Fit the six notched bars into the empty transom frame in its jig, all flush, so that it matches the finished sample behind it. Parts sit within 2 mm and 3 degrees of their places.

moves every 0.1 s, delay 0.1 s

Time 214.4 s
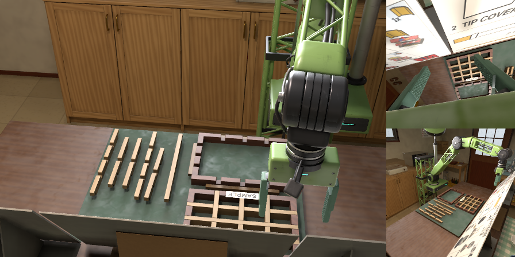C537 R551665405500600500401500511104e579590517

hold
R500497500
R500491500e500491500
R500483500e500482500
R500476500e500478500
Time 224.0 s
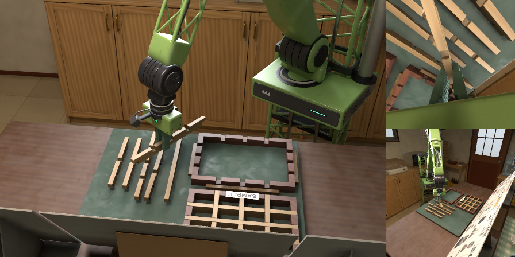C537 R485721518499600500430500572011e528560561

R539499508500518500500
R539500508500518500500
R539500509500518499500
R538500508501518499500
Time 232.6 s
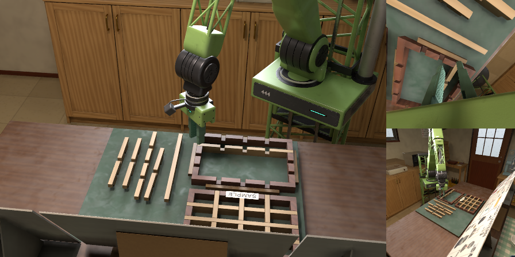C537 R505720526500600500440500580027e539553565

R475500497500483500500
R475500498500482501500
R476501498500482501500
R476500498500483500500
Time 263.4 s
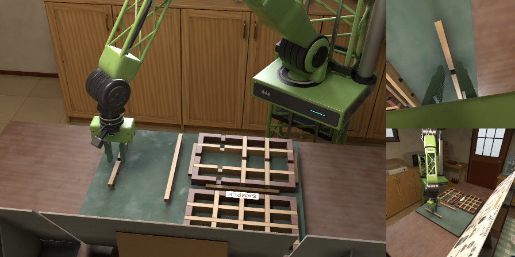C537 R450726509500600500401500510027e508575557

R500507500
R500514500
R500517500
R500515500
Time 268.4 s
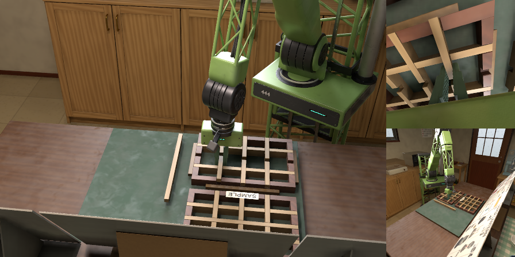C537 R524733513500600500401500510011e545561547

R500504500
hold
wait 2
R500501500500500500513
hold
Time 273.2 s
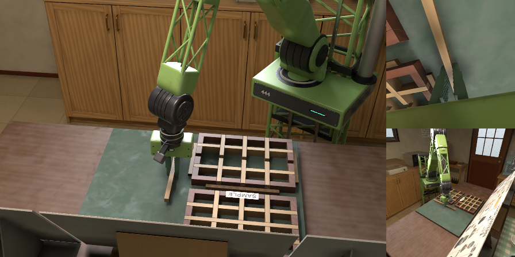C537 R490733504500600500401500510011e527569547

R501473500501501500500
R504475501501504500500
R507483502500507500500
R510491503500511500500
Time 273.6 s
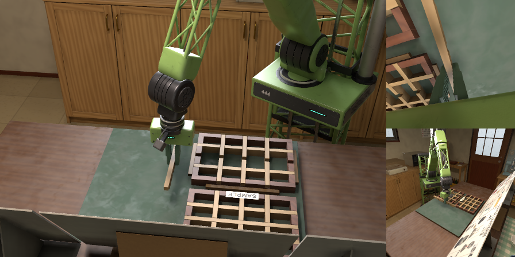C537 R491723504500600500401500513011e532563553

R514495504500515500500
R517499505500517500500
R518499505500517500500
R518500505500517499500
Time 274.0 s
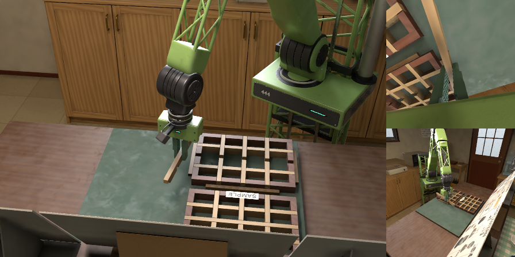C537 R497720506500600500406500534011e536560555

R518500505500518499500
R518500506500519500500
R519500506500518500500
R518500505500518500500
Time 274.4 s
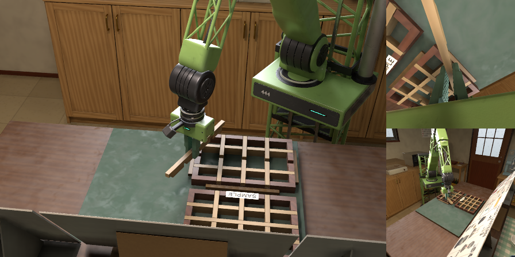C537 R505720508500600500419500558011e540557555

R518500505500518500500
R518499505500518500500
R518500506500518500500
R518500505500518500500
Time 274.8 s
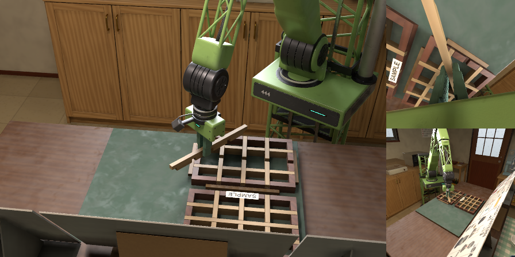C537 R513720511500600500438500578011e545555556

R518500505500518499500
R518499505500518499500
R518500505501518500500
R519500505501517500500
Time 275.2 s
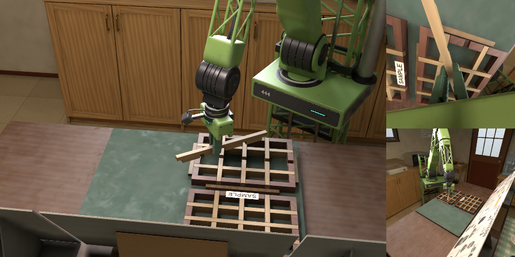C537 R520720513500600500462500592011e549553556

R518500505500517500500
R518500506500518500500
R518501505500518500500
R515504504500515500500
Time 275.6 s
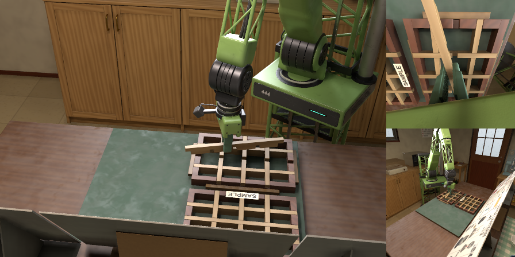C537 R529720515500600500488500599011e554552557

R512506504500512500500
R509510503500509500500
R506512502500506500500
R503510500
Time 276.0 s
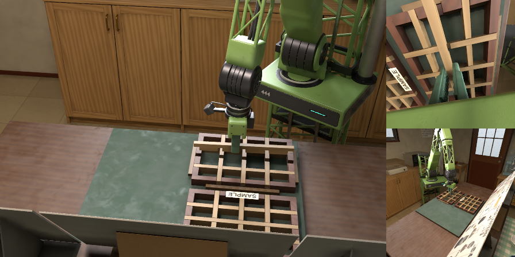C537 R534723517499600500507500600011e556552554

R501507500500501500500
R500504500
hold
hold
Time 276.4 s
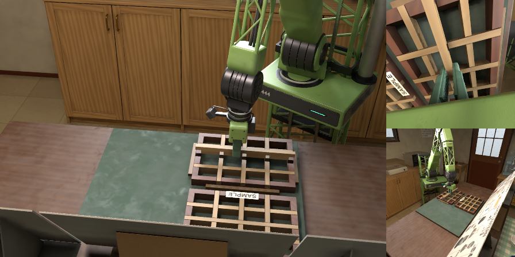C537 R535726517499600500510500599011e555554551

hold
R500505500
R500510500
R500512499
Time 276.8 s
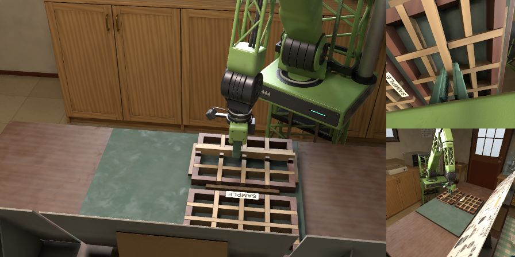C537 R535728517499600500510500599011e554555551

R500510500
R500509500
R500509500
R500509500
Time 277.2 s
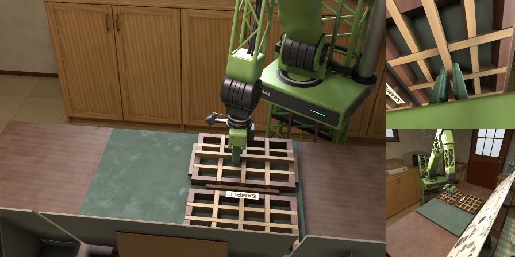C537 R535732517499600500510500599011e552558547

R500507500
R500504500
hold
hold
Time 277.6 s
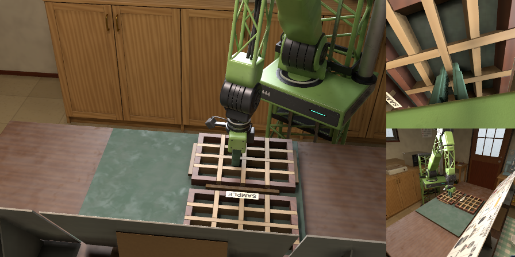C537 R535734517500600500510500599011e550560544

R500501500500500500513
hold
R500501500
hold
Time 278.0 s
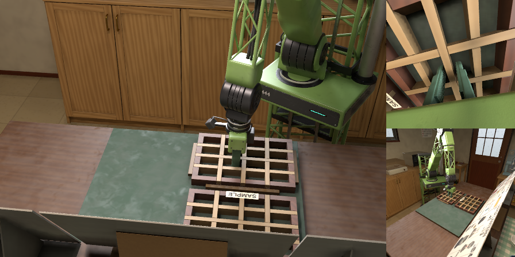C537 R535735517500600500510500599024e550560544

R500496500
R500490500
R501481500
R501474500
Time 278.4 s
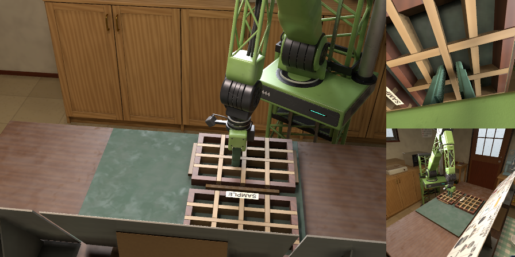C537 R535732517500600500510500599024e551559546

R504467502500500500536
R508460505
R513456507
R516457508
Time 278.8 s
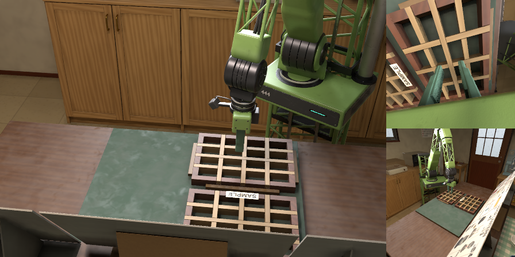C537 R538716518499600500510500599040e559549558

R517463508
R517470508
R513479507
R508488504
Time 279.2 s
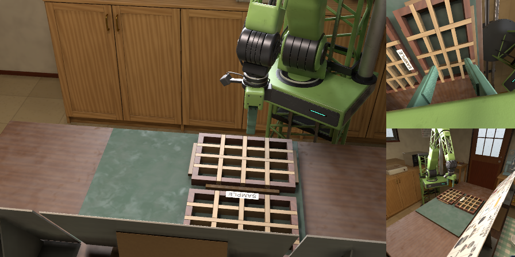C537 R545701522499600500510500599060e571540575

R504494501
hold
hold
hold
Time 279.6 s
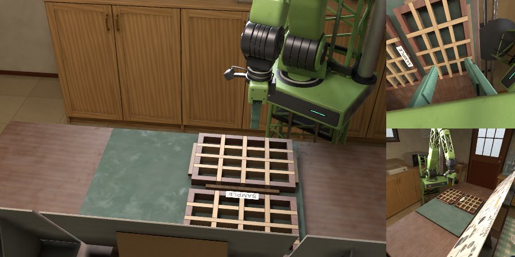C537 R546698523499600500510500599060e574538579

hold
hold
hold
hold
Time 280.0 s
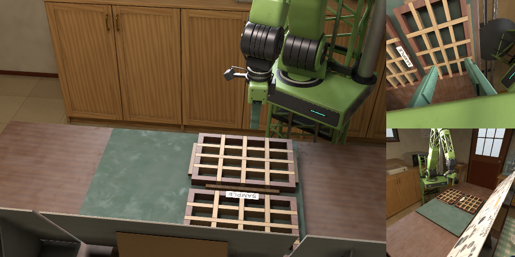C537 R546698523500600500510500599060e574538579

hold
hold
hold
hold
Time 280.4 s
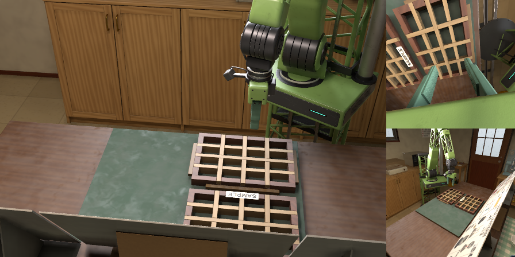C537 R546698523500600500510500599060e574538579

done
